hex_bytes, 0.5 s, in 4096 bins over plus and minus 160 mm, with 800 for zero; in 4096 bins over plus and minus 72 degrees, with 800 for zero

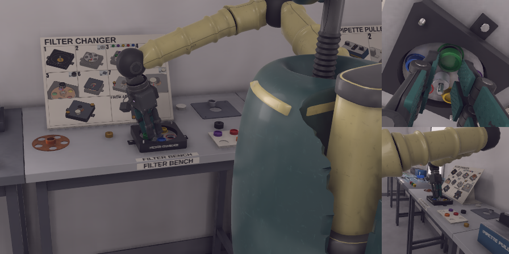R -95 669 1465, 24 95 17, -58 0 82, 26. Base. Camera 717, 2 41 91, 100 -4 0

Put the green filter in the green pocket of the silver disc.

81A7FD85E800800800CEA800800800
